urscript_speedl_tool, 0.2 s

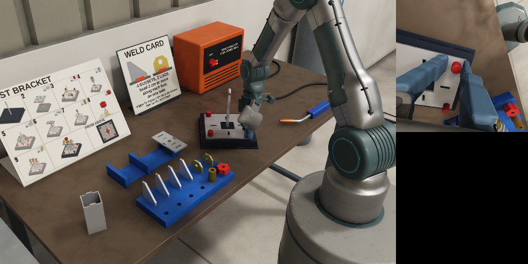R 193 772 1157, 1 100 -2, 0 -2 -100, 30. Base. Camera 1640, 1 55 83, 100 -1 0

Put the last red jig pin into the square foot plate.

speedl(in_tool([-0.006, 0.007, -0.059, 0.00, 0.00, 0.00]), a=5)
rq_move(170)
set_base([0.000, 0.000, 0.00])
